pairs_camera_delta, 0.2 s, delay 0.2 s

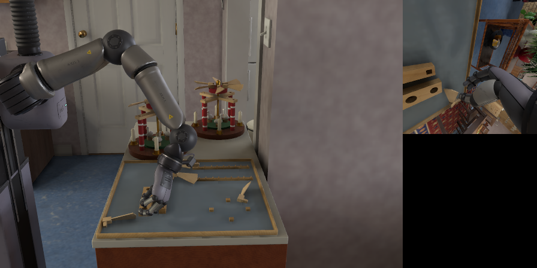R -147 182 1043, -73 55 41, 18 73 -66, 15, tips 12 25 104, 20 53 105, 5 53 105, -8 34 55. Base. Camera 598, -1 -94 -35

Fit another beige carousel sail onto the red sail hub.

position x=-5 y=+3 z=+1 rotation rx=-0.3 ry=+0.2 rz=+0.2 grip=+1 thumb thumb_x=+0 thumb_y=+0 thumb_z=+0 index index_x=+0 index_y=+0 index_z=+0 middle middle_x=+0 middle_y=+0 middle_z=+0 ring ring_x=+0 ring_y=+0 ring_z=+0 | base forward=+0 left=+0 turn_left=+0.0
